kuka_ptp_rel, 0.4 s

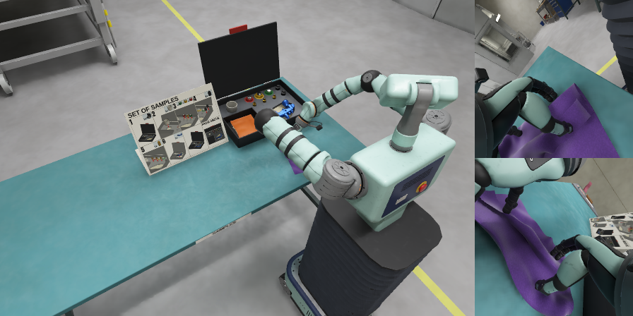R joints 96 26 -124 71 -11 29 85, 504 -2 12, 0 2 -100, 4 100 2, 53, tips 13 4 104, 18 70 105, 3 70 105. L joints 100 31 -124 102 -51 2 137, 379 -11 13, 0 -2 -100, 0 100 -2, 55, tips 12 -3 104, 18 -71 105, 3 -71 105. Torso joints 286. Base. Camera -321 802 1180, 57 -34 -75, -52 -85 0

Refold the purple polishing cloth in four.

R: GRIP(48.4)
R: SET_thumb({thumb_x -0.1, thumb_y 10.3, thumb_z 1.3})
R: SET_index({index_x 0.0, index_y -4.8, index_z 0.0})
R: SET_middle({middle_x 0.0, middle_y -2.1, middle_z -0.4})
L: PTP_REL {A1 0.06, A2 0.14, A3 0.06, A4 0.09, A5 0.00, A6 0.11, A7 -0.07}
L: GRIP(57.4)
L: SET_thumb({thumb_x -0.3, thumb_y -2.8, thumb_z 0.1})
